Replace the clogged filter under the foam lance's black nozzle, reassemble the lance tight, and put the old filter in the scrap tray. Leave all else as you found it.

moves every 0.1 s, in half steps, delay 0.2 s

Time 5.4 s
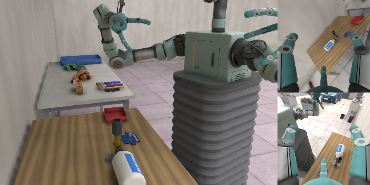C517 R495514519564532430425543451142t500419647i570541647m430541647e472556592 L585515435410539519522502598142t500581647i571459647m429459647e643559410

R487540468532526505500t500510500i491495500m509495500 L402566493481492471500t500490500i490506500m510506500e500480496
R485546466536528505500t500507499i491495499m509495499 L394576493479490469500t500493500i491505500m509505500e490474492
R485548462538530505500t500506500i491495500m509495500 L390580493477490467500t500494500i490506500m510506500e482460488
R485550462538532505500t500505500i491495500m509495500 L392586493477490467500t500495500i490506500m510505500e458466483
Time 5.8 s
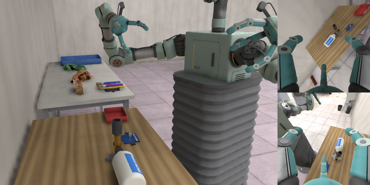C517 R493521514554546429418548469119t500432647i558534647m442534647e471552593 L570526434416554511519509598118t500568647i558467647m442467647e643557409

R485550462538532507500t500506500i490494500m510494500 L394586493477490467500t500494500i491505500m509505500e435470480
R485550462538530507500t500507500i490494500m510494500 L396590493477490469500t500493500i490506500m510506500e414482482
R487550462538530507500t500508500i490494500m510494500 L398592493477490469500t500492500i490506500m510506500e406490483
R487552462538530507500t500508500i490494500m510494500 L400596493479492473500t500492500i490506500m510506500e404502491
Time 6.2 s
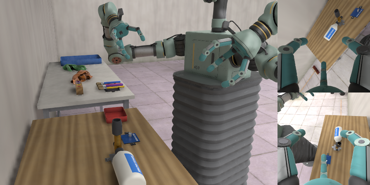C517 R489532506538565434413549499093t500441647i545526647m455526647e470547591 L550543431430571497516519597092t500559647i545474647m455474647e634552406

R487552464538530507500t500508500i490494500m510494500 L404598493481492475500t500492500i490506500m510506500e404512497
R487554464538530507500t500508500i490494500m510494500 L406600495483492478500t500492500i489506500m510506500e408522501
R487554464538530505500t500508500i495497500m505497500 L410602496485492478500t500492500i489506500m511506500e412516506
R487562460538532505500t500511500i496498500m504498500 L414606496485492478500t500489500i489506500m511506500e420506506
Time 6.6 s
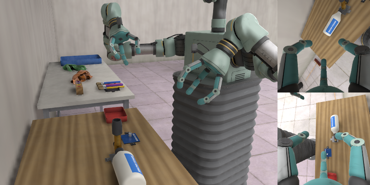C517 R487540500526578443413544521072t500450647i535520647m465520647e470542585 L536558430440579488515526595071t500550647i535480647m465480647e618553405

R485570456538532507500t500512500 L418604494485494480500t500488500i495503500m505503500e428490506
R483578452538530507500t500504499i492496498m508496498 L428596494485494482500t500488500i495503500m505503500e434484506
R481584451538530507500t500515496i478488492m522488492 L438584496486494484500t500487500m504502500e440484506
R481590449538530507500t500505499i495497499m505497499 L452566499490496488500t500496499i494504498m506504498e446484509
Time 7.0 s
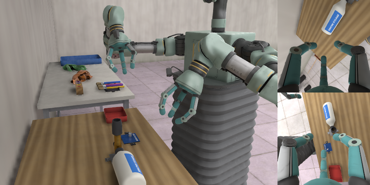C517 R483554492513591461419533548054t500461646i528517646m472517646e470538576 L521578428452585477515533593046t500535647i525486647m475485647e606552406

R481592451538530507500t500501501i507503502m494503502 L464550499492496490500t500485494i479512490m521512490e458490507
R483594452536530507500i513507504m487507504 L478528499t500496499i496502499m504502499e472492505
R483592456536530507500 Lt500486496i487507494m513508494
R485586460532526507500 L498500502t500503503i511494505m489494505
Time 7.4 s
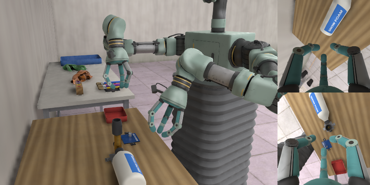C517 R479570484505598481428517567052t500465646i529517646m471517646e473537563 L514587427458586473515536592020t500524644i513492643m487492643e599550407

R487576466530524505500
R491560474522518505500
R493546482518522502500
R496528492510554502500
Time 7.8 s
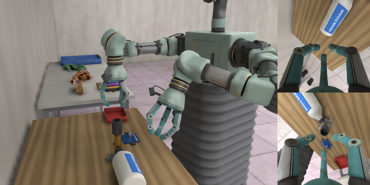C517 R477583478501600497437503578056t500464647i531518647m469518647e477538550 L514587427458586473515536592034t500526647i522488647m478488647e598549407

R498512498504594500500e509508480
R500502502500624500500e504508490
R502496502500636500500e502498496
R502496504500640500500
